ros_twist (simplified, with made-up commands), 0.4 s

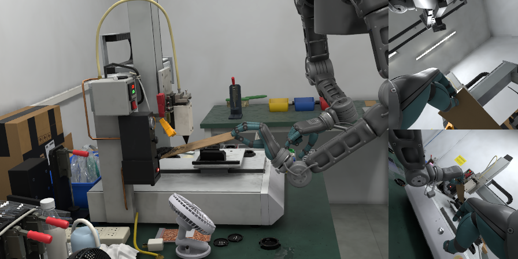R 204 62 158, 50 -13 -85, 84 29 45, 34, tips 15 13 124, 15 81 126, 6 44 74, -10 40 66. L 414 179 269, 94 -33 6, 11 13 -99, 0, tips 16 -41 124, 21 -53 126, 4 -51 126, -13 -49 122. Base. Camera 617 1533 629, -5 -97 -24, -99 7 -7

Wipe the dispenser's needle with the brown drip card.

right_twist: {linear: {x: -0.001, y: 0.000, z: 0.002}, angular: {x: 0.00, y: 0.00, z: 0.00}}
right_gripper: {position: 0.034}
right_thumb: {thumb_x: 0.000, thumb_y: 0.000, thumb_z: 0.000}
right_index: {index_x: 0.000, index_y: 0.000, index_z: 0.000}
right_middle: {middle_x: 0.000, middle_y: 0.000, middle_z: 0.000}
right_ring: {ring_x: 0.000, ring_y: 0.000, ring_z: 0.000}
left_twist: {linear: {x: -0.019, y: 0.034, z: 0.017}, angular: {x: 0.00, y: 0.00, z: 0.00}}
left_gripper: {position: 0.000}
left_thumb: {thumb_x: 0.000, thumb_y: 0.000, thumb_z: 0.000}
left_index: {index_x: 0.000, index_y: 0.000, index_z: 0.000}
left_middle: {middle_x: 0.000, middle_y: 0.000, middle_z: 0.000}
left_ring: {ring_x: 0.000, ring_y: 0.000, ring_z: 0.000}
cmd_vel: {linear: {x: 0.000, y: 0.000}, angular: {z: 0.000}}
